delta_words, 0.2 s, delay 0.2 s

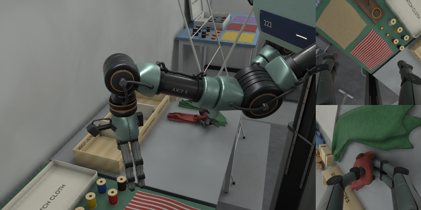R 202 772 1222, -24 79 56, 32 61 -73, 10, tips 0 -13 143, 12 14 145, -12 13 145. L -78 488 573, 0 100 0, -34 0 94, 126, tips 0 75 145, 12 -74 147, -12 -74 147. Base. Camera 800, -1 50 87, 100 1 0

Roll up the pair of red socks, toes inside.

R left 1 up 1 tipnear 1 tipright 1 close 10t500503499i500496499m500496499 L right 0 B500500500
